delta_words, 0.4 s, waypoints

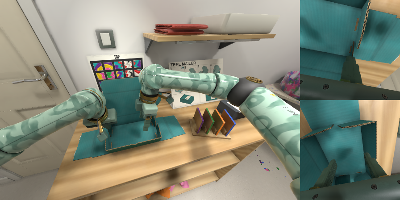R -28 340 304, -17 98 -5, 27 0 -96, 64. L -194 374 305, -7 93 35, -98 1 -21, 0. Base. Head -15 36. Camera 446, 0 59 81, 100 0 0

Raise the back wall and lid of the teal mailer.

R right 64 down 14 away 13 tipright 3 L down 5 away 1 tipnear 1
